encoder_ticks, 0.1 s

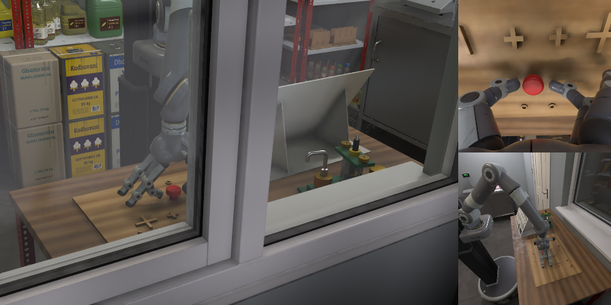R joints 20 46 -12 100 5 40 45, 549 -268 848, 0 0 -100, -9 -100 0, 53, tips 0 -39 162, 30 125 157, 0 37 164, -30 125 157. Torso joints 802. Base. Camera 1800 -945 1641, -75 51 -43, 54 84 6
2273,2576,1917,3190,2101,2505,2555,53,0,-39,162,30,125,157,0,37,164,-30,125,157,802,0,0,2048

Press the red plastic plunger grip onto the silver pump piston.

2273,2576,1917,3190,2101,2505,2555,43,0,-34,158,30,124,157,0,32,160,-30,125,157,802,0,0,2048
